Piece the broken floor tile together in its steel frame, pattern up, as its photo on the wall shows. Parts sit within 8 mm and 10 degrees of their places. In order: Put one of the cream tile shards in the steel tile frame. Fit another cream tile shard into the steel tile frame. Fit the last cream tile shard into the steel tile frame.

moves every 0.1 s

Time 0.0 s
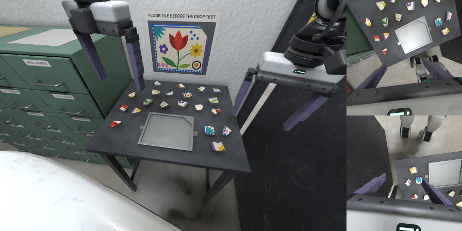C547 R562569311500600500409500541128e606528256 L462550329500600500591500459128e399487289

R500500500500500500460
R498503504500500500460
R495508511500500500460e494495505
R491518518500500500460e491488506
R488527523500500500472e487494510
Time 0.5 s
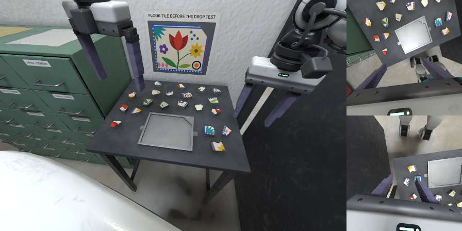C547 R560575317500600500409500541071e603526258 L462550329500600500591500459128e399486289

R491533519
R496536510
R499530503
R500519500
R500509500
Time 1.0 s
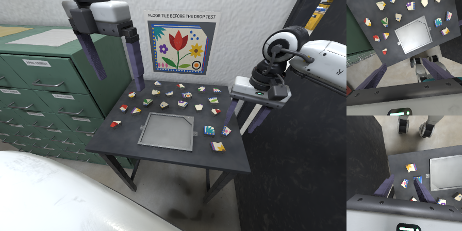C547 R558590321500600500409500541070e601532261 L462550329500600500591500459128e399487289

hold
hold
hold
R500500500 B500500503
B500500510
B500500519
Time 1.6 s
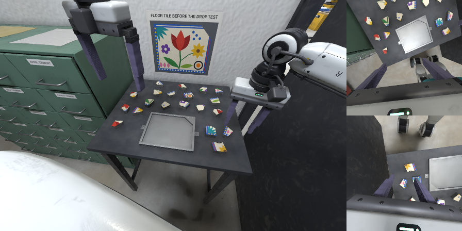C547 R558590321500600500409500541070e601532260 L462550329500600500591500459128e399487290

B499500528
R499500500 L499500500 B499500538
B499500547
L499500500 B499500554
R499500500 B499500560
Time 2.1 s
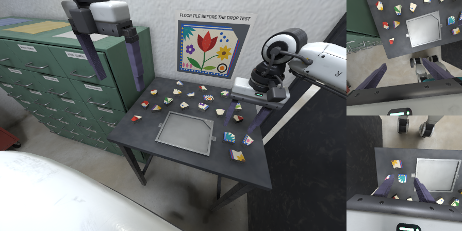C547 R558590321500600500409500541070e602532258 L462550329500600500591500459128e400487291

B499500567
L499500500 B499500572
B498500575
B498500578
L500500499 B499500580
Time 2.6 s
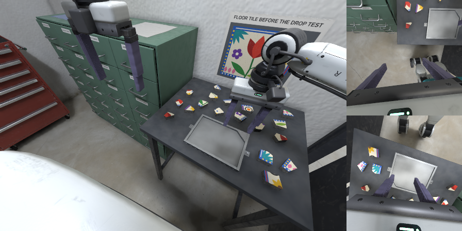C547 R557590321500600500409500541070e602532257 L462550329500600500591500459128e401487292

R500500501 B499500581
R500500501 L500500500 B498500579
B498500577
B499499574
B499499571
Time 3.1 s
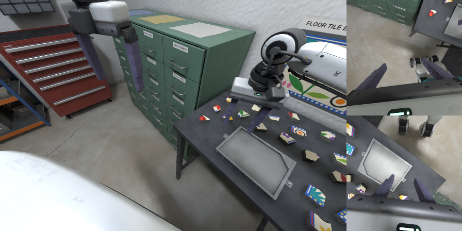C547 R557590321500600499409500541070e602532258 L462550329500600500591500459128e400487292

B499500565
B499500558
L500500500 B499500551
B499500544
R501500499 L501500500 B499500535
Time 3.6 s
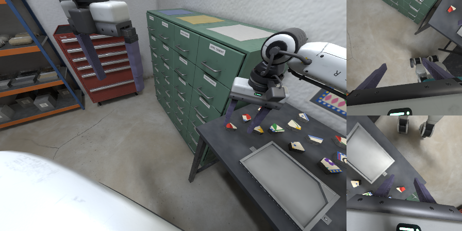C547 R557590321500600500409500541070e601532259 L462550329500600500591500459128e399487290

B499500526
L501500500 B500500517
R501500500 L502500500
B506500496
B518500485
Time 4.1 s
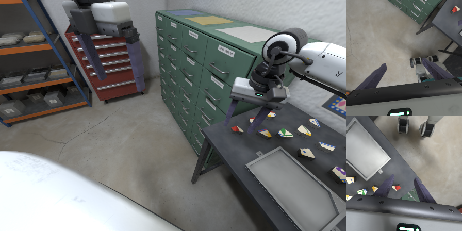C546 R558590321500600500409500541070e601532261 L462550329500600500591500459128e398487289

B532500475
R502502502 B544499467
B552498460
L501500501 B558497455
B561497452
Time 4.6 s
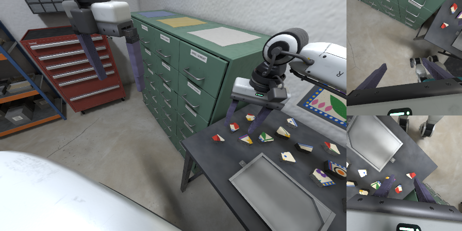C547 R558590321500600500409500541070e599532259 L462550329500600500591500459128e396487285

R501501500 L501500501 B561498452
B557498456
B550498461
R499499499 B540498468
B528499477
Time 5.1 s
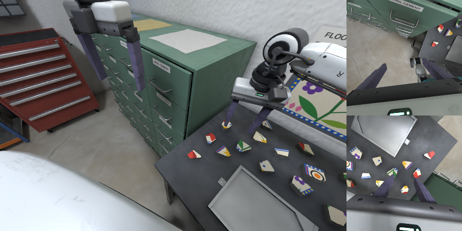C547 R558590321500600500409500541070e600532259 L462550329500600500591500459128e397486287

B514500488
R498498499 L498499498
hold
hold
hold
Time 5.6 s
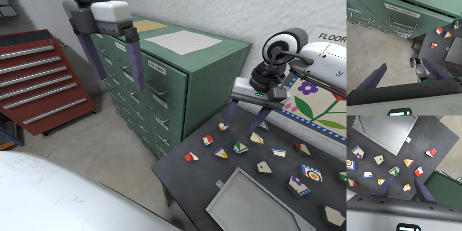C547 R558590321500600500409500541070e601532261 L462550329500600500591500459128e399486289

hold
hold
R500500500
hold
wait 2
R495501498500495500480
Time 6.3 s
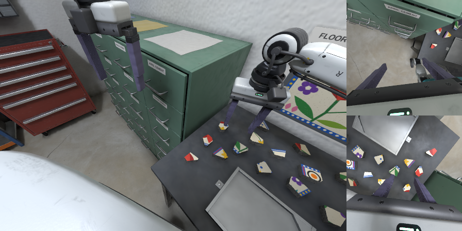C547 R558590321500600500409500541070e601532261 L462550329500600500591500459128e399486289

R487503495500487500500
R470512489500473500500
R455523483500459500500
R445531479500452500500
R441535478500450500500
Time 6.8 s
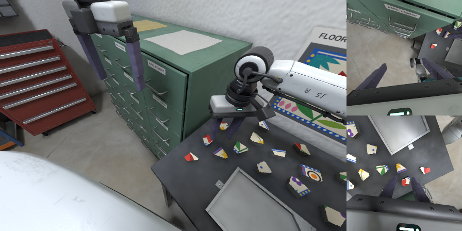C547 R539599314500600500401500484050e596537265 L462550329500600500591500459128e399486289

R443537479500451500500
R451535482500456501500
R468525488500470501500
R484515494500485501500
R494507498500494501500
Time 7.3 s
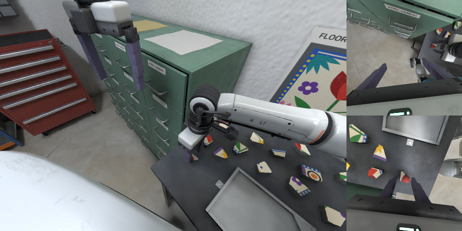C547 R518615306500600500432500426050e584544271 L462550329500600500591500459128e399486289

hold
hold
hold
R500505500
R499510501500501500500
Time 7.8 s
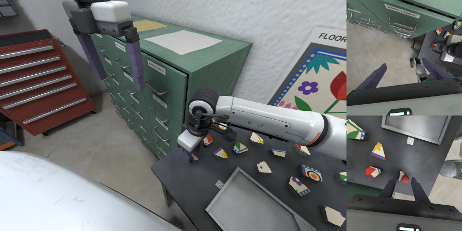C547 R517617306500600500433500425050e584545271 L462550329500600500591500459128e399486289

R499513501
R500512500
R500507500
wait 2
R500500500500500500460
R500500500500500500460
R500500500500500500460
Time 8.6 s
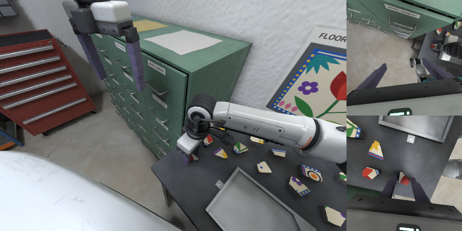C547 R517620306500600500433500426050e583547270 L462550329500600500591500459128e399486289

hold
R500500500500500500460
hold
R500499500
R500494500
R500487500
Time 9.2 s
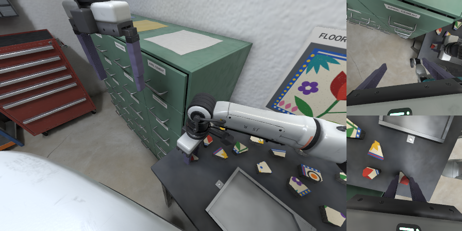C547 R517619306500600500433500426037e583547270 L462550329500600500591500459128e399486289

R502479499500504500500
R504475497500510500500
R510482492500524499500
R515493486500537500500
R521499482499546500500
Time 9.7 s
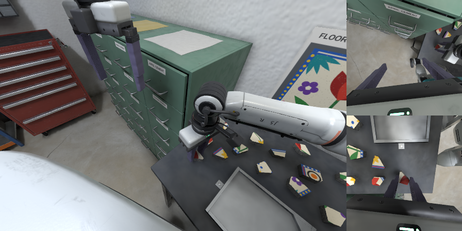C547 R521610303500600501412500453037e589543269 L462550329500600500591500459128e399487289

R524500480499550500500
R524500479499551500500
R523500479499551500500
R524500480499552500500
R524500480500552500500
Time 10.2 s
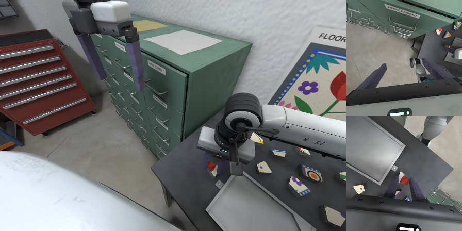C547 R534610292500600500411500546037e602544259 L462550329500600500591500459128e399487289

R524500480500551500500
R524500479499551500500
R524500479499552500500
R524500480499552500500
R524500480499551500500
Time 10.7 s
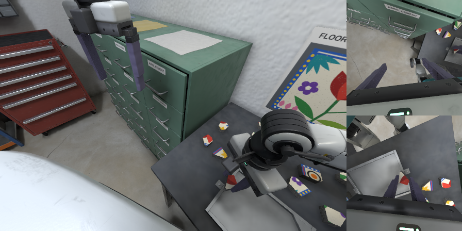C547 R547610281500600500488500599037e615546246 L462550329500600500591500459128e399487289

R524500480500551500500
R524500480500551499500
R524500480499551500500
R522500481499549500500
R518501484500544500500
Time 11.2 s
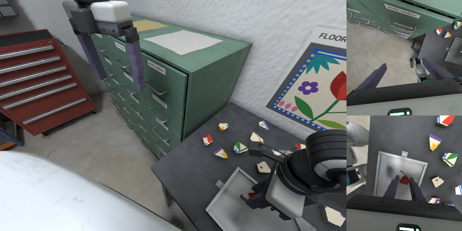C547 R560610270500600500574500567037e624548229 L462550329500600500591500459128e399487289

R512504490500530500500
R506507495499515500500
R502505498499506499500
hold
hold
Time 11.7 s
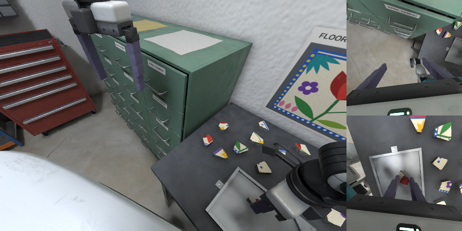C547 R564612267500600500591500542037e626549224 L462550329500600500591500459128e399486289

hold
hold
R500502501
R500503501
R500505500
R500505500
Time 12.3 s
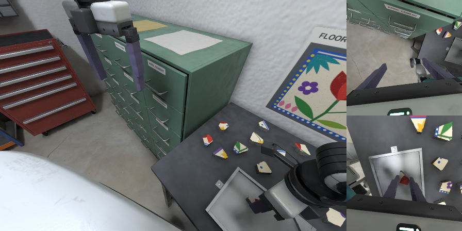C547 R564614267500600500591500542037e625549224 L462550329500600500591500459128e399486289

R501505500
R500505500
R500506500
R500506500
R500505500
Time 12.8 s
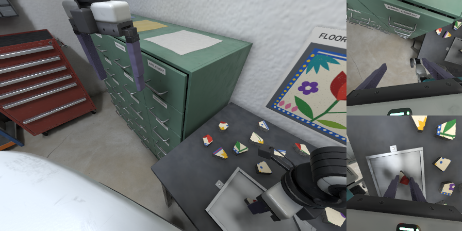C547 R564617267500600500591500542037e625551224 L462550329500600500591500459128e399486289

R500505500
R500505500
R500504500
hold
hold
